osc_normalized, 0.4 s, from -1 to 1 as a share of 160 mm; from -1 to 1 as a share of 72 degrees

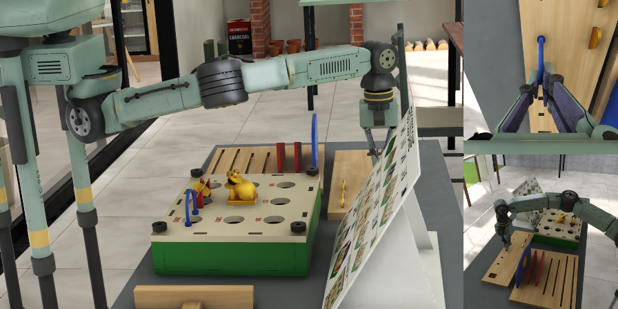R 863 60 56, 0 0 -100, -100 -1 0, 5. Base. Camera 876 -1640 611, -20 94 -29, 98 18 -7

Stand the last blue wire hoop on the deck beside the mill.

[0.000, 0.000, 0.080, 0.000, 0.000, 0.000, 1.00, 0.000, 0.000, 0.000]
